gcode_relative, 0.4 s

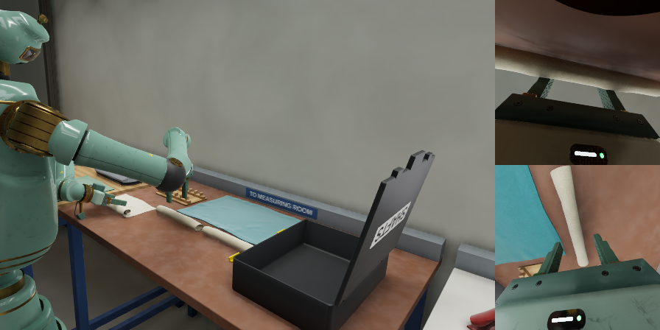R 524 -137 93, -1 0 -100, -100 0 1, 59. L 444 137 28, 91 0 -41, 0 100 1, 78. Base. Camera -206 -1066 509, 75 62 -24, 65 -76 4

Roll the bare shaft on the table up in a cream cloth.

T2 G91 G1 X15.7 Y0.0 Z-3.2
